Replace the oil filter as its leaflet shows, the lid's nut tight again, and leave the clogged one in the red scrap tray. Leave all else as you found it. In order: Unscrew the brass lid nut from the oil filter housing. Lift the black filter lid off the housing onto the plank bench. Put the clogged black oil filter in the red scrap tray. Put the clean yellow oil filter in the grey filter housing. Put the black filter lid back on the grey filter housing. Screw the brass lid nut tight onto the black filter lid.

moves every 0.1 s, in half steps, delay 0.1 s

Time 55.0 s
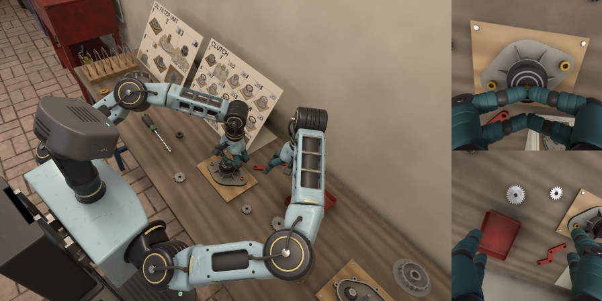C549 R555668369500600500412500548112t519434631i519566631m481566631r481434631e537637298 L515696403499600499430500572000t519509608i519492609m481495607r481505607e439634412

L496500501m500509493
L498502501t500496498i500506496m500504497r500496497
L498504501501508497500t500501500i500499500m500499500r500501500
L501504496501534497500t500503500i500497500m500498500r500502500
L503504491502568499500t500505500i500495500m500496500r500504500
L506502485500604500500t500507501i500493501m500493500r500506500
L504502480500628500500t500506501i500493501r500506501
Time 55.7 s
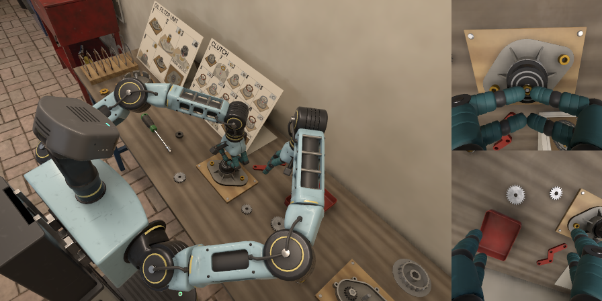C549 R555669369500600500412500548112t519434631i519566631m481566631r481434631e537637298 L515697402500600500456500590009t519513608i519488608m481491608r481509608e440635412

L501498477500642500500t500502501m500495501r500505501
L496498474500648500500t500499500i500499500m500497501
L492498475500650500500
L487500479500650500500
L482500483500650500500
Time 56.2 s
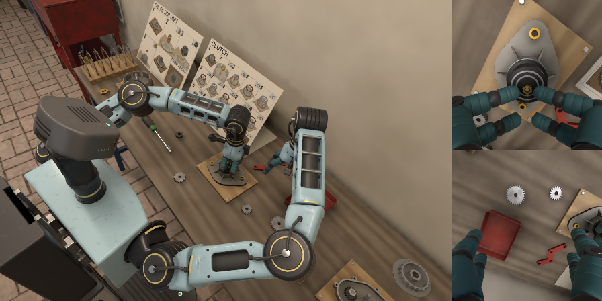C549 R555668369500600500412500548112t519434631i519566631m481566631r481434631e537637298 L515697397500600500555500583013t519515609i519485609m481486609r481514609e440638414

L479500486500650500500
L475498489500650500500
L472500492500650500500
L472498499500650500500e483508526
L474500504498650501500e485508524
